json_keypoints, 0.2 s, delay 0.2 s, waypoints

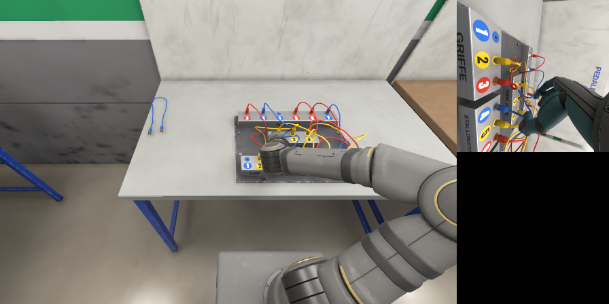R 478 -31 130, 30 -66 -69, 94 34 8, 19, tips 14 18 91, 14 61 91, 5 37 63. Base. Head 0 50. Camera 16 159 651, 64 0 -77, 0 -100 0
{"arm": {"points": [442.1, 48.6, 212.8, 459.9, -37.4, 128.8, 496.0, -24.4, 131.9], "thumb": [13.8, 18.0, 90.9], "index": [13.7, 61.4, 91.2], "middle": [5.1, 36.9, 63.2]}, "base": [0.0, 0.0, 0.000], "head": [0.001, 0.873]}

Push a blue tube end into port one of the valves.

{"arm": {"points": [437.6, 59.0, 279.2, 455.4, -27.1, 195.2, 491.5, -14.0, 198.3], "thumb": [14.1, 17.4, 90.8], "index": [13.5, 62.0, 91.2], "middle": [5.1, 36.8, 62.8]}}
